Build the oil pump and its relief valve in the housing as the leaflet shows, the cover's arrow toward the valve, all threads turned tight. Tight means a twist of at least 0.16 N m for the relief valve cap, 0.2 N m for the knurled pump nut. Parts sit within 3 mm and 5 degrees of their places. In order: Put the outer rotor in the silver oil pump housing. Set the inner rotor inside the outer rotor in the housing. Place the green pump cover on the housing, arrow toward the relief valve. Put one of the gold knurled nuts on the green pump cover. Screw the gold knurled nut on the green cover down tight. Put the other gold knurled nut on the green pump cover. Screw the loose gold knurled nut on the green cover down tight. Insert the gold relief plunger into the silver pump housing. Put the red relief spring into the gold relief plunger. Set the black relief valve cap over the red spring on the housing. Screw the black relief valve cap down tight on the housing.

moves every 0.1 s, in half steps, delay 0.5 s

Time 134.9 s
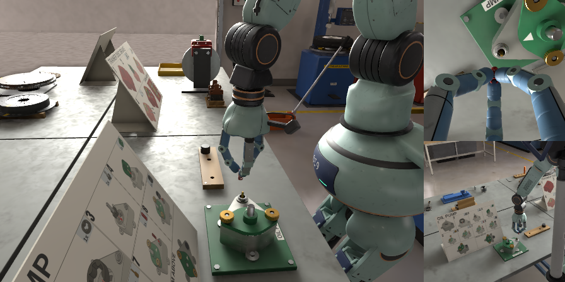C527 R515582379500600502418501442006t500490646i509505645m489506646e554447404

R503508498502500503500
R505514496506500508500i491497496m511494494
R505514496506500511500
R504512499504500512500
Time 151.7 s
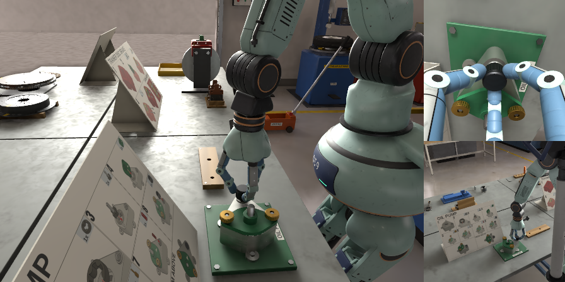C527 R515591378500600500587500450023t500480646i517510646m483510646e548451401

R500498500500618500500m512492494
R500498500500618500500t500511495i487493493
R500498500500618500500
R500498500500618500500
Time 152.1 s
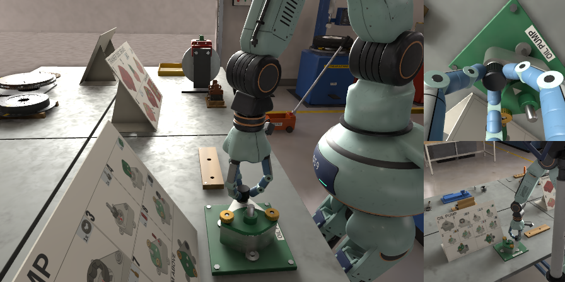C527 R515591378500600500525500403023t500480646i517510646m483510646e548452401

R500498500498618501500t500510496i488493494m511493494
R500498500498618501500
R500498500500620500500
R500500500500616500500
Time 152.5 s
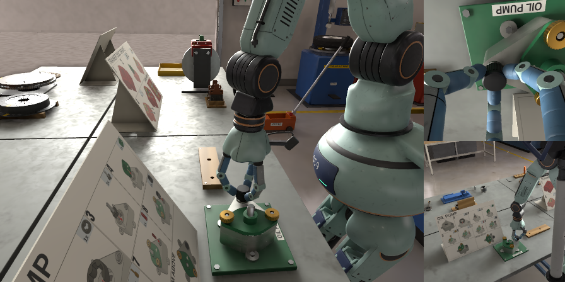C527 R516591378500600500432501426023t500481646i517510646m483510646e548452400

R500498500500618500500t500509496i489494495
R500498500500618500500
R500500500500616500500m510493495
R500498500500616500500
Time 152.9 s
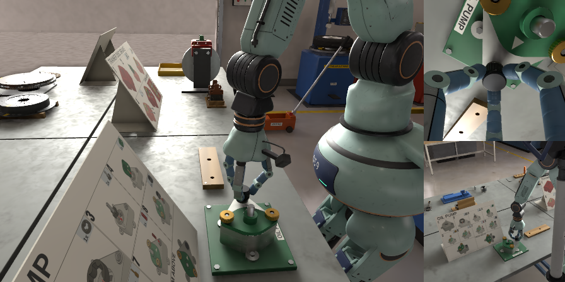C527 R516591378500600500400500497023t500480646i517510646m483510646e548452401

R500498500500618500500
R500500500500618500500t500507497i492496496m507495496
R500498500500616500500t500502499i497498499m503498499
R500498500500608500500t500499500i501500500m499500500
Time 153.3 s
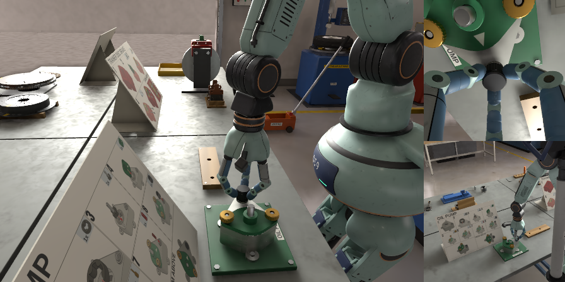C527 R516592378501600500443500582023t500480646i517510646m483510646e548452400

R500500500500566500500t500497500i503501500m497501500
R500500500500522500500t500495500i504503500m496502500
hold
Rt500497500
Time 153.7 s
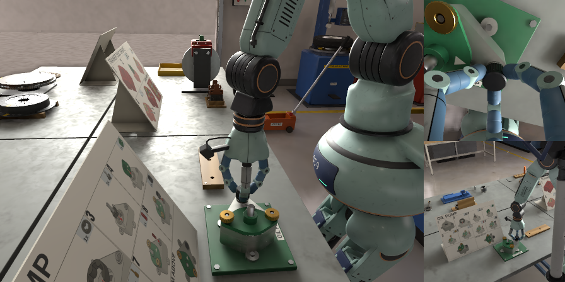C527 R516592378501600500530500595024t500480646i517510646m482510646e548452401

R500500500500492500500i502501500m498501500
R500500500500450500500t500499500
R500500500501406502500m499501500
R500500500501386502500t500499500
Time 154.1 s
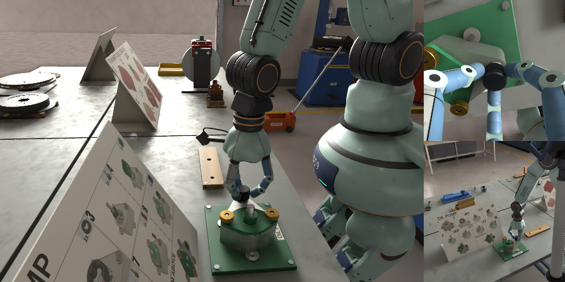C527 R516592378501600499566500575032t500476646i521512646m479511646e548452401

R500500500500384500500
R500500500500380500500
R500500500500382500500
R500500500500382500500
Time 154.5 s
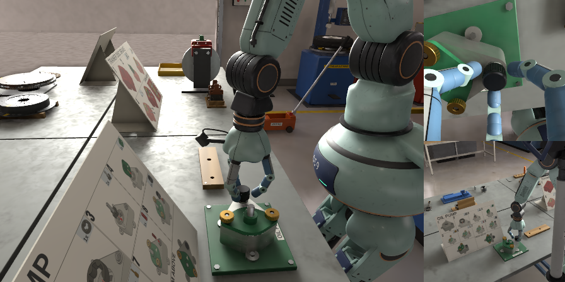C527 R515591378501600500543500590037t500474646i523513646m477513646e548452401

R500500500500382500500
R500500500500382500500
R500500500500382500500
R500500500500384500500
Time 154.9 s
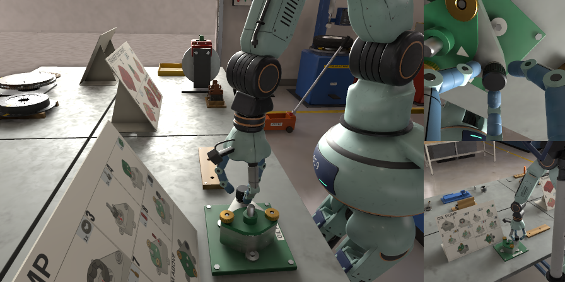C527 R515592378500600500457500591038t500473646i523513646m477513646e548452400

R500500500500382500500
R500500500502380499500
R500500500502384499500
R499500498500382500500
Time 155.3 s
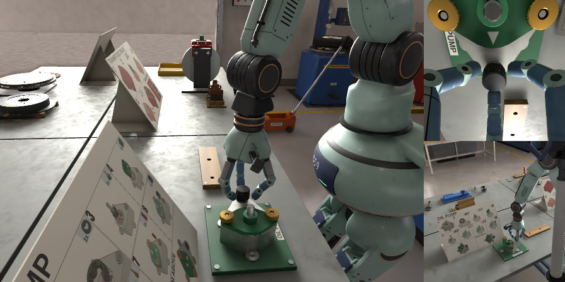C527 R516592378500600500406500533038t500473646i523513646m477513646e548452401

R500500500500384500500
R500500500500382500500
R500500500500384500500
R500500500500384500500
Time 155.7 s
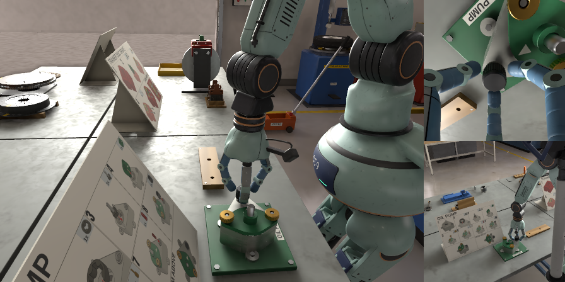C527 R516592378501600500422500438038t500473646i523513646m477513646e548452400

R500500500500382500500
R500500500500384500500
R500500500500384500500
R500500500500382500500
